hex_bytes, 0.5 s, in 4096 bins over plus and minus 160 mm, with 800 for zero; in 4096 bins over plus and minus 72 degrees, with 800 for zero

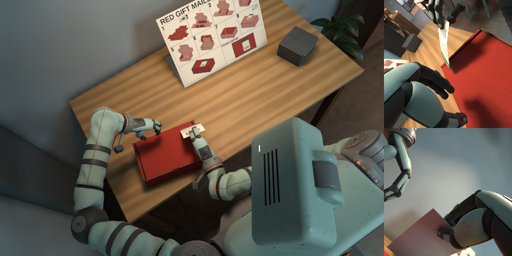R -101 863 382, -34 50 80, -20 -87 46, 0, tips 12 37 102, 16 45 104, 3 45 104. L -251 891 398, -1 100 -1, -91 -1 -42, 33, tips 13 -16 104, 18 -62 105, 3 -62 105. Base. Camera 1811, -11 90 42, 99 12 0

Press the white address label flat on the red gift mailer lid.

B8C6967E97FE7B982DFFF7FA7F480E7FB7F27FC7F87F17F280C7D9813801800808973800800800800800800800800800800800800
